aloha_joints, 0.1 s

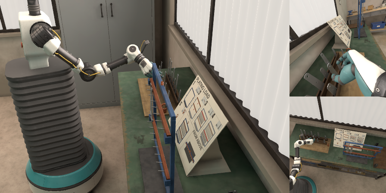R joints 38 -3 70 -54 -75 124, 649 -346 925, 72 -22 -66, -27 -96 2, 23, tips 15 21 124, 15 73 126, 6 43 74, -10 40 66, -21 39 59. Torso joints 315. Base. Camera 11 -1817 1681, 30 82 -49, 93 -36 -3
[0.658, -0.046, 1.228, -0.942, -1.311, 2.161, 0.24, 0.015, 0.021, 0.124, 0.015, 0.073, 0.126, 0.006, 0.043, 0.074, -0.010, 0.040, 0.066, -0.021, 0.039, 0.059, 0.315, 0.000, 0.000, 0.000]

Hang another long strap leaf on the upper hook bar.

[0.694, -0.030, 1.105, -0.946, -1.253, 2.233, 0.24, 0.016, 0.020, 0.124, 0.015, 0.074, 0.126, 0.006, 0.043, 0.073, -0.010, 0.040, 0.065, -0.021, 0.039, 0.059, 0.315, 0.000, 0.000, 0.000]
